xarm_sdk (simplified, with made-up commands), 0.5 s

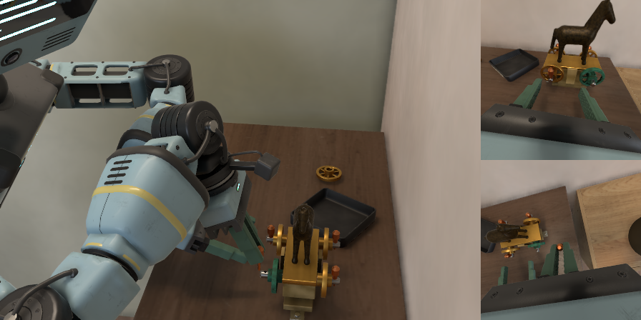R 559 -241 191, 42 -7 -91, -16 -99 0, 11. L 550 -78 87, 91 -8 -41, -16 -97 -17, 72. Base. Camera 523 -938 761, 2 86 -51, 100 -3 0
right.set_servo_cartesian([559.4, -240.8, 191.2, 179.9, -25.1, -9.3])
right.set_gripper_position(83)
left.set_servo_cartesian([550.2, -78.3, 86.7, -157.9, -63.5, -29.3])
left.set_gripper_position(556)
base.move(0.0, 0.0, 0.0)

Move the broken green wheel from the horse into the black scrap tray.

right.set_servo_cartesian([559.8, -240.1, 191.4, 179.9, -25.1, -9.4])
right.set_gripper_position(50)
left.set_servo_cartesian([549.9, -146.5, 76.9, -148.0, -61.3, -38.2])
base.move(0.0, 0.2, 0.0)
